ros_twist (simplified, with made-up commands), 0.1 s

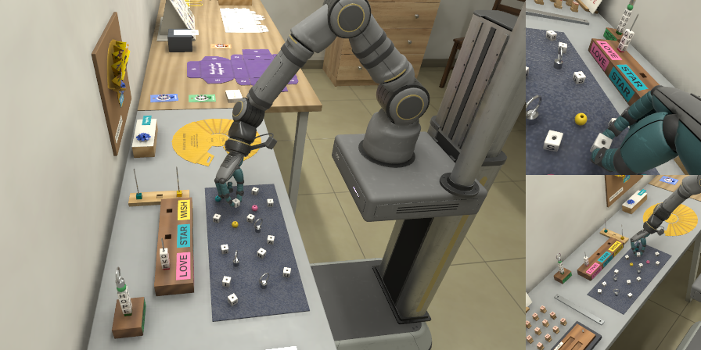R 480 97 39, -19 28 -94, 83 56 0, 4, tips 13 26 104, 14 48 106, 6 37 57. Camera 546 812 665, -15 -78 -60, -99 15 5

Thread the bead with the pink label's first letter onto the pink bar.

twist: {linear: {x: 0.150, y: 0.154, z: 0.080}, angular: {x: -0.01, y: 0.00, z: -0.54}}
gripper: {position: 0.000}
thumb: {thumb_x: 0.000, thumb_y: 0.000, thumb_z: 0.000}
index: {index_x: 0.000, index_y: 0.000, index_z: 0.000}
middle: {middle_x: 0.000, middle_y: 0.001, middle_z: -0.024}
